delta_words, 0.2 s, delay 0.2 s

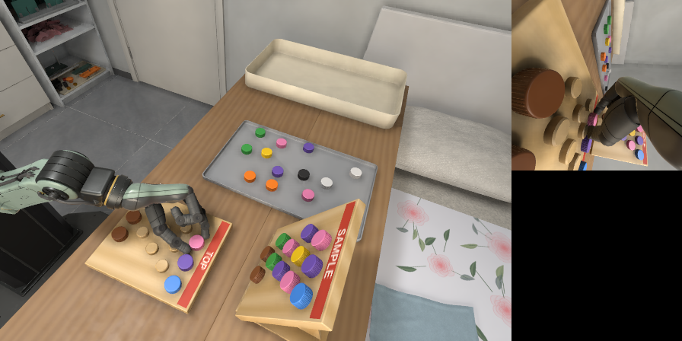R -101 537 263, 55 61 -58, 74 -4 67, 16, tips 20 31 148, 20 79 150, 8 53 77, -13 51 68. Base. Camera 574, 4 76 65, 100 -5 0

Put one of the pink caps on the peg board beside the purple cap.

R right 0 tipaway 0 open 4t500497500i500503500m500500500r500499500 B500500500
